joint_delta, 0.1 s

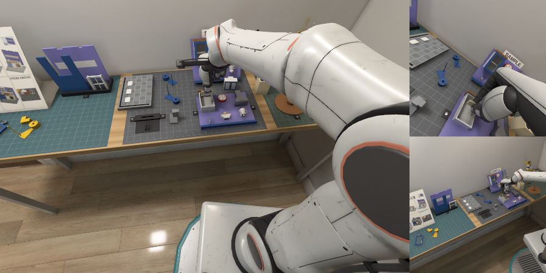R joints -21 -4 116 -19 36 6, 566 203 88, -1 1 -100, 98 22 0, 0, tips 21 57 176, 23 76 178, 9 63 89, -14 60 80, -31 60 72. Torso joints 327. Base. Camera 12 163 581, 56 5 -83, 9 -100 0

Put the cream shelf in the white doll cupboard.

R498504509490483518500t504530488i506471487m500500500r500500500l501499501 B500500500
